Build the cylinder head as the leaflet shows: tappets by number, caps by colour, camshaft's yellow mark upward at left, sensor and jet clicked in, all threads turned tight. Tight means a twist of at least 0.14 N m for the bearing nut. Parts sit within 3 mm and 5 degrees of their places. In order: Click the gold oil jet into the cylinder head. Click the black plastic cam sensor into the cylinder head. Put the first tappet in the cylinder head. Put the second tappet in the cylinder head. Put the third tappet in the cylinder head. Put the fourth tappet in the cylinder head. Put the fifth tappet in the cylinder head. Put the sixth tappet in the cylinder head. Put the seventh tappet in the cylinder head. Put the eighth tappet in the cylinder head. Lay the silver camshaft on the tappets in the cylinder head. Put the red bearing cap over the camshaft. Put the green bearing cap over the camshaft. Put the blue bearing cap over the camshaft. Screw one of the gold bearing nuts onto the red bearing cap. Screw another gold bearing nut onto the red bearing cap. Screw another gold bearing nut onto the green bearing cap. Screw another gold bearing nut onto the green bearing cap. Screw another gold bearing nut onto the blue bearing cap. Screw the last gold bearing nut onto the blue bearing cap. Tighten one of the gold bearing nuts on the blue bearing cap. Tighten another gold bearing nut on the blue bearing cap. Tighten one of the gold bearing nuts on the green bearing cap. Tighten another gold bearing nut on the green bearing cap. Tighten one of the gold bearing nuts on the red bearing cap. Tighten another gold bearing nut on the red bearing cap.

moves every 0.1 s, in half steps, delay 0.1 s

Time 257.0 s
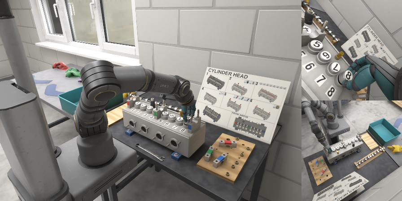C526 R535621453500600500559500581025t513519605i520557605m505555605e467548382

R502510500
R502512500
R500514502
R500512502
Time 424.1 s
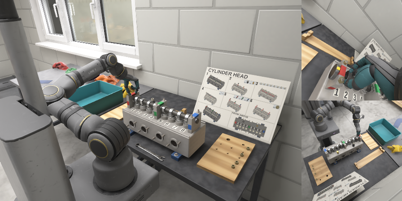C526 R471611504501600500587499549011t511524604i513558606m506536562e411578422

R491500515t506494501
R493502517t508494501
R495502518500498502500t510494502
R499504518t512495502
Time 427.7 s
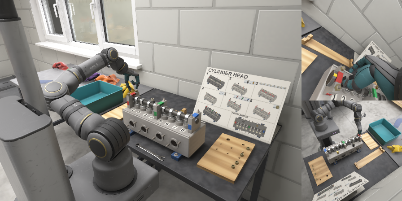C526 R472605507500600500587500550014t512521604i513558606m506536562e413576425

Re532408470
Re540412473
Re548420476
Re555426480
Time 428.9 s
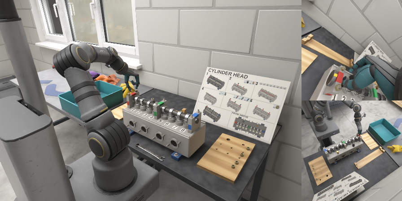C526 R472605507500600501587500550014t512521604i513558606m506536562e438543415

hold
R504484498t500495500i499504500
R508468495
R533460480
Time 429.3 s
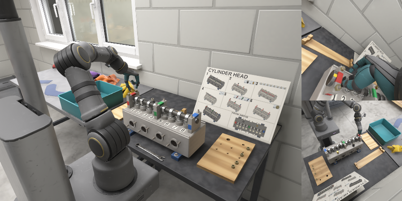C526 R472604507500600501587500550017t512519604i513560606m506536562e438543415

R563466461
R592478441500504500500
R605490432
R611498428500506500500
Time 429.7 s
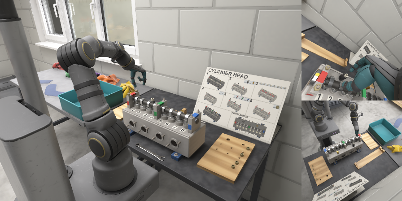C526 R483598500500600501587500549021t512516604i512562606m506536562e444538410

R613500428500508500500e561474453
R613500426500508500500e561478453
R613502426498508500500e541486463
R613502426498508500500e520494474
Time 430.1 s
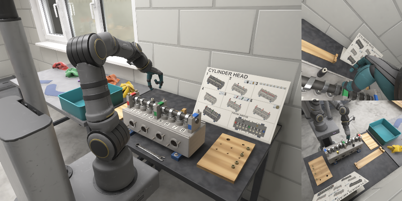C526 R503598487500600501589500545021t512516604i512562606m506536562e455533401

R613500428498508500500
R613498428500508498500
R615500425500508498500
R615504427500508498500
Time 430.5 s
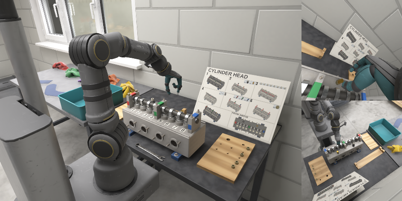C526 R523599474500600500591500541021t512516604i512562606m506536562e458532397

R615510429500508500500
R616518435500508500500
R616526439500508500500
R614536443500508500500e602512470
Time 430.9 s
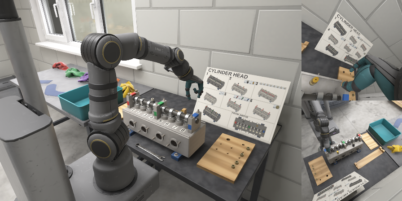C526 R544601461499600500593500536021t512516604i512562606m506536562e467532395

R615546449500508498500
R609558458498506498500
R608568464498508498500e610544474
R604576470500508500500e612558474
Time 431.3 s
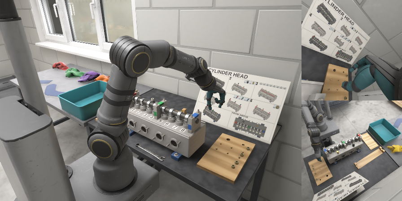C526 R567611451499600500595501532021t512516604i512562606m506536562e491537389

R600584475500508500500e612570472
R597588481500508498500e603578480
R595592483500508498500e595586487
R593592485e586594492
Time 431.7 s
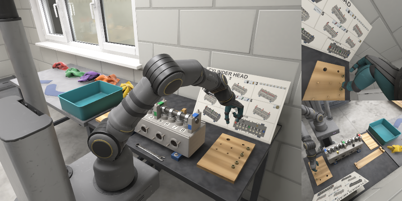C526 R585627447499600499596501527021t512516604i512562606m506536562e511551385

R589592487502504498500e576600494
R573586489502504498500e562596495
R556578492e544580501
R530558498e526552504
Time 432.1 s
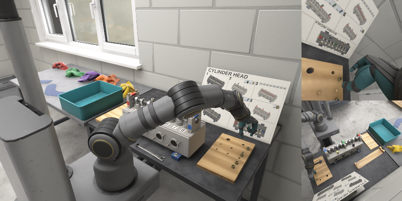C526 R599644445499600500597501524021t512516604i512562606m506536562e523568384

R512540501500500498500
R502522502
R500510500
R500504500
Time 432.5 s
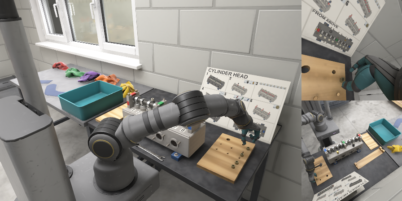C526 R600649445500600500597500524021t512516604i512562606m506536562e524572385

hold
R500500500
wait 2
R500510498t501506500i501493500
R500522496500502500500
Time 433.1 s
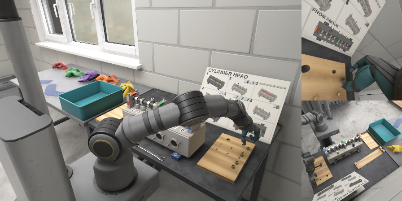C526 R600650444500600500597500524021t512516604i512562606m506536562e524572385

R500530496i500493500
R500530498t500504500i500493500
R500524500t500504500i500494500
R500518500t500504500i501493500
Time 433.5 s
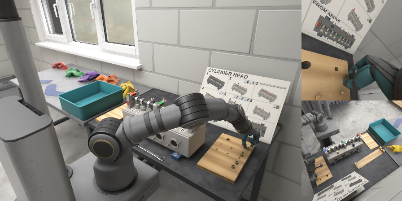C526 R600655444500600500597500523009t513523605i513552606m506536562e525574385

R500510500t500504500i501493500
Rt500504500i501493499
Rt500501500i501496499
Rt500506498i501493497m500500499
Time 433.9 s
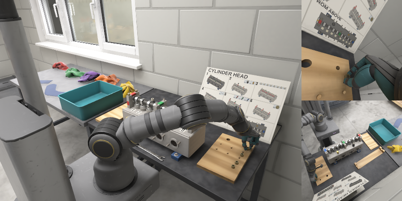C526 R601656444500600500597500523004t513525605i513548606m506536562e526575385

Rt501510497i502490496m500500497
Rt501512496i502489495
Ri502488496m500500497
R500498500m500500497
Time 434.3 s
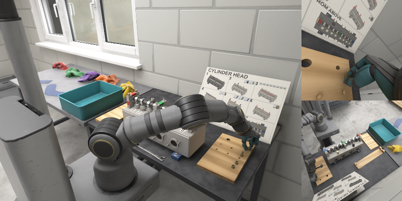C526 R601656444500600500597500523003t513526604i514547606m506536559e526575385

R500484502
R500466502m500500497
R500432500500496500500
R500404498500492500500
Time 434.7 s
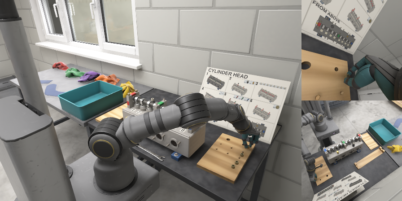C526 R600651444500600500597500524003t513526604i514547606m506536556e525573384

R498380500500484500500t502511497m500500498
R494370502500476500500
R484368505500470500500
R473370508500466500500m500501499
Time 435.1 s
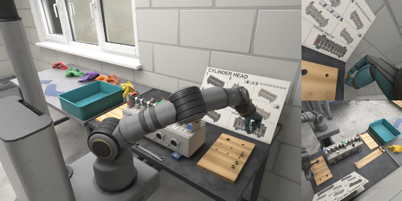C526 R599629444500600500593500536003t513526604i514547606m506536554e521565379

R451380516500466500500
R431392521500466500500
R410414529500466502500
R394436532500466502500
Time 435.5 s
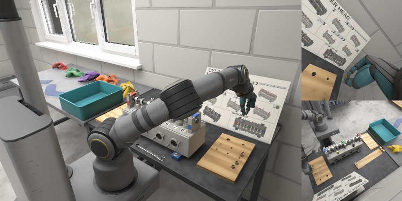C526 R588608447501600500583499555003t513526604i514547606m506537553e514558373

R380460537498466502500
R374476537500468500500
R373488539500468502500
R371494540500468502500
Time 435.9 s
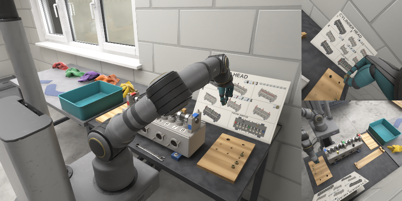C526 R569603453501600500572499570003t513526604i514547606m506537553e509553369

R371498540500466502500e476490480
R371500540500466502500e483494481
R371498540500466502500e489498485
R371498540500466502500e491496493
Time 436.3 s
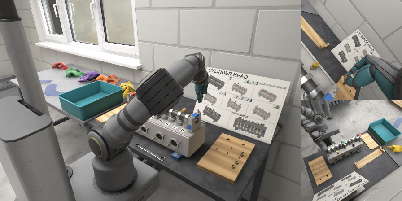C526 R546602460501600500556500583003t513526604i514547606m506537553e503550365

R371498540500466502500e496496498
R372498537500468502500e498496504
R373496539500468502500e501494512
R377498539500470502500e499492520
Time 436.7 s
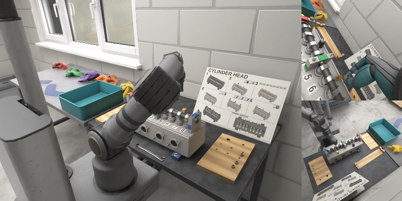C526 R519601468501600500535500594003t513526604i514547606m506537553e501548365

R388504534500478502500e496486524
R410512527500486502500e492484525
R443520516e491486519
R475524508e495492512
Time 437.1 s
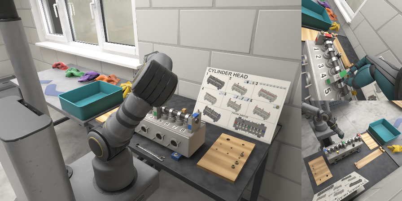C526 R501603473500600500524500597003t513526604i514547606m506537553e500545370

R494520502t503511497m500501499
R500514502
R502508502
hold
